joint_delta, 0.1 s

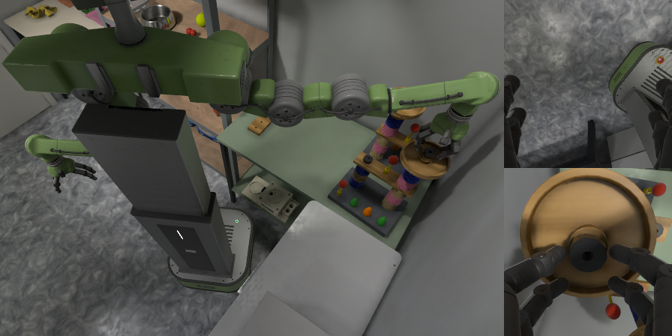R joints 89 72 18 16 130 135 -24, 90 -830 1145, 0 0 -100, 43 90 0, 41, tips 18 -28 146, 18 29 146, -18 29 147, -18 -29 147. L joints 102 -18 29 95 130 135 148, 11 507 843, 0 0 -100, 51 -86 0, 126, tips 18 74 147, 18 -74 147, -18 -74 147, -18 74 147. Torso joints 776. Base. Camera -546 -357 1942, 53 9 -84, 12 -99 -3

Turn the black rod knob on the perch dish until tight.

R498453581478484522194499t500500500i500500500m500500500r500501499 L500498505501494508494500 T497
